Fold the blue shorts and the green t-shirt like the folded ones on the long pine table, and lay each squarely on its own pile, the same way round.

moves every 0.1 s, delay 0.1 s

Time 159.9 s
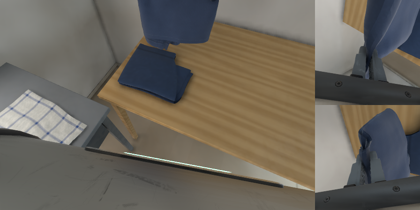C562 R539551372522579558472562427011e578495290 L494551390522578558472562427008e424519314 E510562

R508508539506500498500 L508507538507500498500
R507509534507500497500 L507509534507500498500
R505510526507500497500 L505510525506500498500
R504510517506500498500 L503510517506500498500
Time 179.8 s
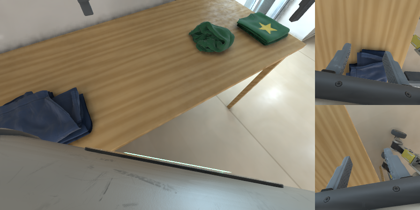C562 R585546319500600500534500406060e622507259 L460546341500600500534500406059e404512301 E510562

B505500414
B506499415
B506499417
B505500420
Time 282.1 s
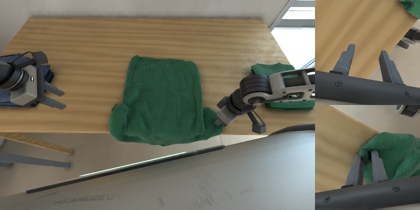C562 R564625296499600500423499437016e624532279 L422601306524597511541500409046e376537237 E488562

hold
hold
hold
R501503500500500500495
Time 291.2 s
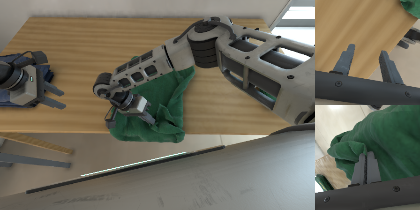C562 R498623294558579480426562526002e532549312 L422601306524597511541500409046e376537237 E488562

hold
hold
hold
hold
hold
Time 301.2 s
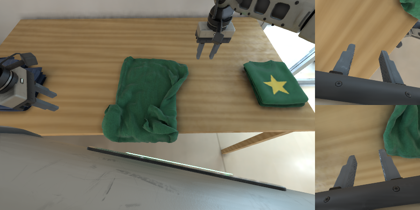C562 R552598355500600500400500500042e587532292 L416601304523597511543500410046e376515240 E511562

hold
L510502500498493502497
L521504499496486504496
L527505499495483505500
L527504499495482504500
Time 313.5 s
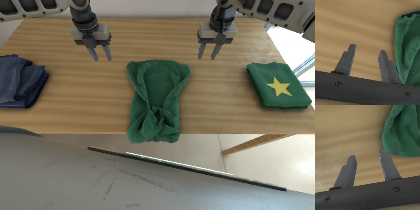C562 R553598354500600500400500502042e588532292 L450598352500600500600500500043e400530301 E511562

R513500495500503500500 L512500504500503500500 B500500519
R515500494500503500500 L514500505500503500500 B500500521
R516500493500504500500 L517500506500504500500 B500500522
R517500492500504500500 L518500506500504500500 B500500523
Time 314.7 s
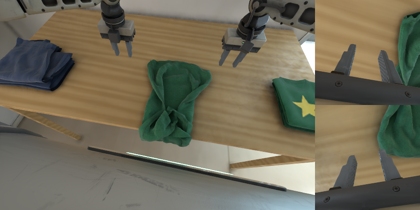C562 R573598344500600500401500517042e606531281 L470598359500600500599500484043e417530312 E511562

R508500495500502500500 L509500502
R505500495 L506500501500501500500 B501500501
R504500494500501500500 L505500498500501500500 B503500500
R502500493 L503500495 B505500500
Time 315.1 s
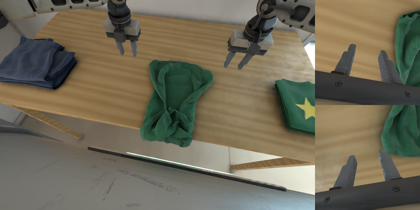C562 R577598342500600500402500520042e609531278 L474598359500600500598500481043e420531314 E511562

R500500492 L501500493 B507500500
R499500490 L498500491 B510500500
R498500489 L497500489 B512500500
R497500488 L497501488 B513500500
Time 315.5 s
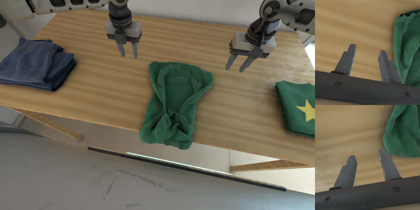C562 R577598338500600501402500520042e612531276 L475598357500600500598500481043e419531313 E511562

R497500486 L497500486 B514500500
R497500485 L497500485 B515500500
R497500485 L497500484 B516500500
R497501484 L497500484 B516500500
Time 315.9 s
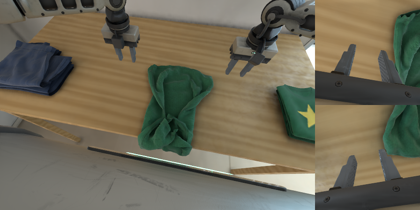C562 R576598333500600501402500520042e615531273 L474598351500600500598500481043e415531311 E511562

R497500484 L497500484 B515500500
R497500485 L497500485e491496495 B515500500
R498500486 L497500486 B514500500
R498500487 L498500488 B513500500
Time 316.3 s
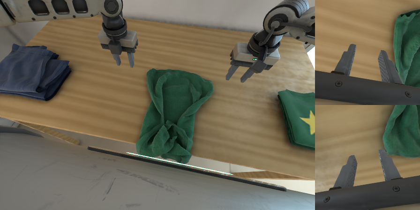C562 R574598326500600501402500520042e617531269 L473598344500600500598500481043e411530309 E511562

R498500488 L498500489 B511500500
R498500490 L498500490 B510500501
R498500493 L498500492 B508500501
R499500495 L499500494 B506500500
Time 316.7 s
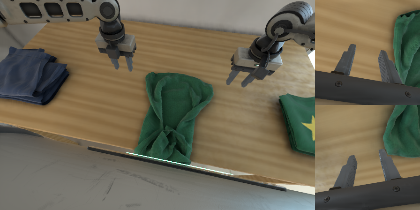C562 R574598321500600501402500520042e619530266 L472598339500600500598500481043e408530307 E511562

L500500497
R500500498
hold
hold
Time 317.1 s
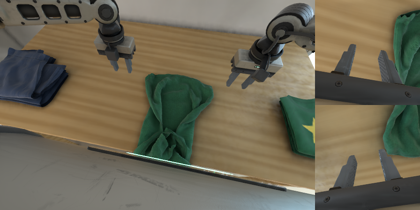C562 R573598319500600500402500520042e620530266 L471598338500600500598500481043e408530307 E511562

hold
E495500
E479500
E461500
E453500
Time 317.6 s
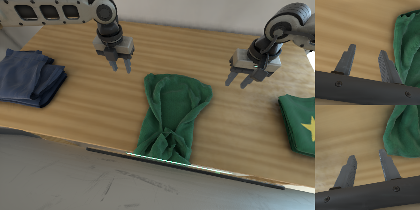C562 R571598321500600500402500518042e619530268 L469598337500600500599500483043e406530305 E510562

E464500
hold
hold
hold
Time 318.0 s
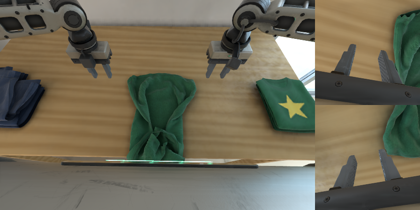C562 R556598331500600500400500502042e612530286 L452598330500600500600500499043e396530288 E500562

hold
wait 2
R489514508 L485505508500498500500
R479527517 L471511517500495500497
R475533519 L467513520500494500500
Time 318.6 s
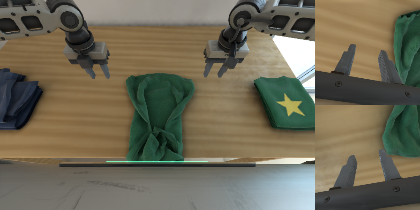C562 R554600333500600501400500501042e609531289 L450599331500600500600500501043e394530287 E500562

R479531517500499500500 L472510516501494500500
R486528511 L484505509501496500500
R492525507 L493502504500498500500
R496522504 L499501501500499500500
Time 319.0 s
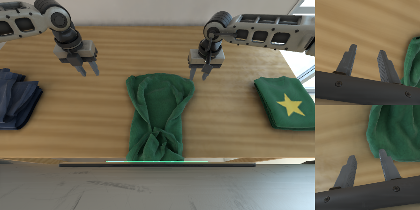C562 R545613339500600500400500500042e599539296 L438603337500600500600500509040e392532284 E500562

R498521503
R498520502
R498518502
R499511501
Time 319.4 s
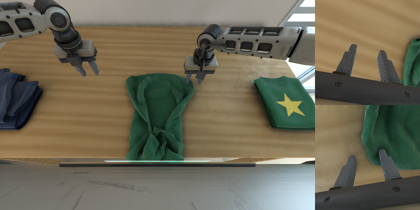C562 R544623341500600500400500500042e595543297 L438603338500600500600500510040e392532284 E500562

hold
hold
hold
hold
R501502500500500500488
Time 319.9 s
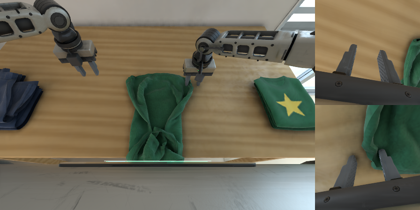C562 R543625341500600500400500500042e595545297 L438603338500600500600500510040e393532284 E500562

hold
hold
R501502499
R501502499499500499490
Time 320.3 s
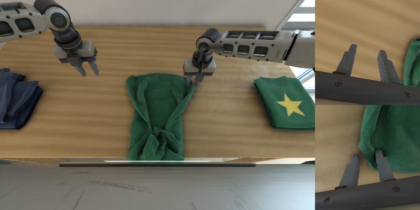C562 R543625341499600500400499500030e595545297 L438603338500600500600500510040e393532284 E500562

hold
hold
hold
R501502499500501499490
hold
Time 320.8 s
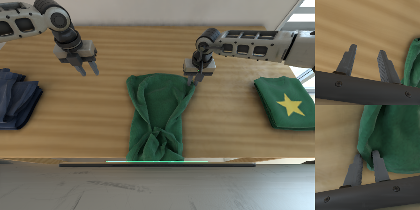C562 R543625341499600500400499500020e595545297 L438603338500600500600500510040e393532284 E500562

hold
hold
R501503499500499500495
R501503499500499500495
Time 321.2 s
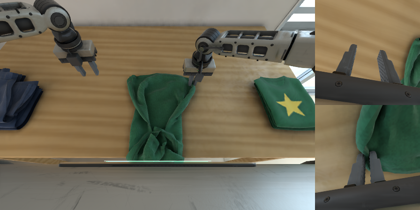C562 R543625341500600500400500501010e595545297 L438603338500600500600500510040e393532284 E500562

hold
hold
hold
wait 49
R499491502503501499500
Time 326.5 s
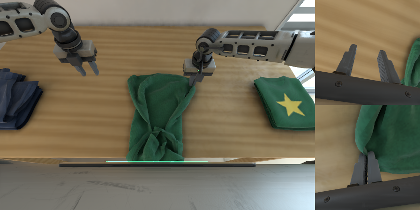C562 R543625341499600500400499500004e595545297 L438603338500600500600500510040e393532284 E500562

R497479504506501499500
R492473507508500497500
R489475508509499494500
R483479509509499491500
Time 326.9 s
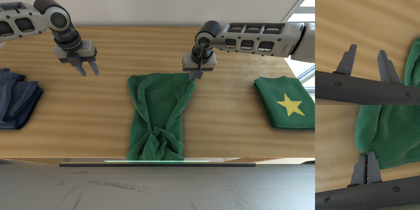C562 R541617343502600509400502501004e596541297 L438603338500600500600500510040e392532284 E500562

R479483510509499490500e474489515
R477490509508499489500e467491516
R477496508506499487500
R476499506505499486500
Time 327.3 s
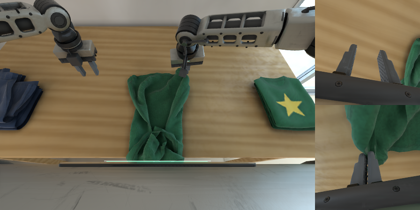C562 R532611347517596521402518500004e586537303 L438603338500600500600500510040e392532284 E500562

R475499506505499487500
R476502505504499487500
R477506503502499487500
R478512502502499487500
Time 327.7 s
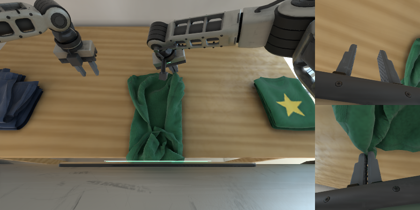C562 R522611349535589527407537500004e567537308 L438604338500600500600500510040e393532284 E500562

R481517502502499488500
R485522501501500489500
R489523500500500491500
R494515500
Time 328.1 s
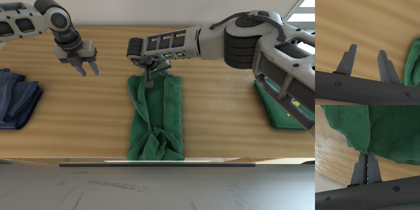C562 R514619350550582529415552501004e548543306 L438604338500600500600500510040e393532284 E500562

hold
hold
R500500500500500500500
hold
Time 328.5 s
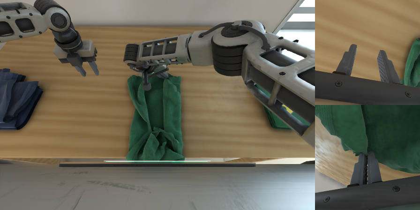C562 R513622350552580529416554500004e543547304 L438604338500600500600500510040e392532284 E500562

hold
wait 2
R494501500
R488502501501499499500
R485502501
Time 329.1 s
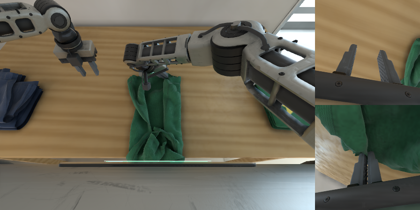C562 R513622350552580529416555501004e542547304 L438604338500600500600500510040e392532284 E500562

R487502501501499499500
R492501501
hold
hold
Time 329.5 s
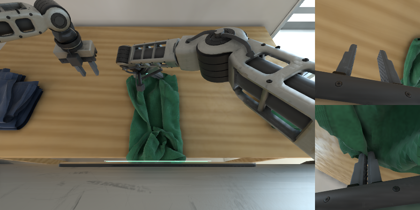C562 R507622350553579530417556500004e535548301 L438604338500600500600500510040e393532284 E500562

hold
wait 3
R502499500500500500506
R504498500500500500514
R504498500
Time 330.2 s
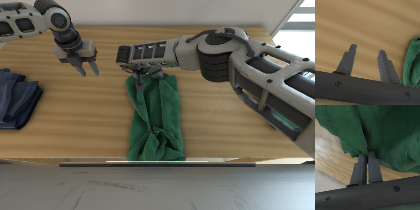C562 R508622350553579530417556500017e536548301 L438604338500600500600500510040e393532284 E500562

R501498500500500500504
R494497500
R486495500500500500504
R480493499500500501500
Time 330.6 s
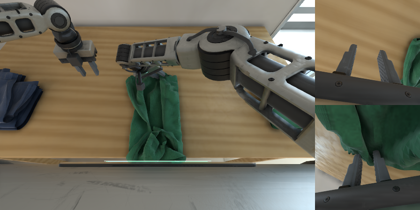C562 R507621351553579531417556500026e536548302 L438604338500600500600500510040e392532284 E500562

R481489499499501503505
R488479498498501509500
R496469497497502514505
R501467496496501516500
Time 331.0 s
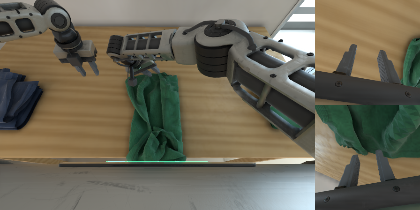C562 R501614350546584528412548500036e533545302 L438604338500600500600500510040e393532284 E500562

R503470496495500515504 L501500500
R512476497493496513500 L503500501500499500500
R523481498493492512504 L506500503
R535486499493489511500 L510501504500499500500
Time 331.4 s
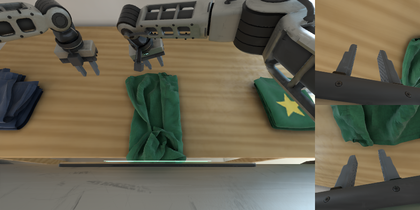C562 R504602348527594522404529494044e551536308 L439604338500600500599500511040e393532284 E500562

R543488499492489511503 L514501505500499500500
R548490499492489511500 L516502505500499500500
R550492498493489510504 L517502505500499500500
R548495498493489509500 L517502505500498500500
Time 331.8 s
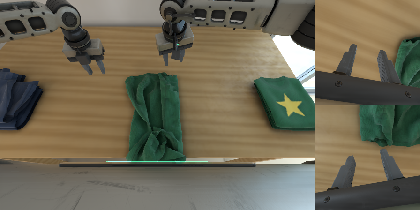C562 R522597348508599515404511476051e578533306 L445604340500600500599500512040e396533288 E500562

R544497498493488508500 L517502505
R540500498495486504500 L518503504500499500500e513501511
R538501498497484500505 L519504503500499500500e512499510
R537503498497484498500 L520505503
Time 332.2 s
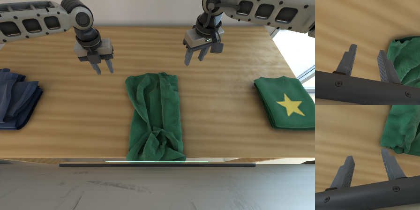C562 R541596347497600507410500457056e597533298 L452605342500600500599500514040e401534292 E500562

R536503497497484498500 L521506503500499500500
R536503497498483498500 L521506503
R535504496498483498504 L522506502500499500500
R535504496498483498500 L522506502
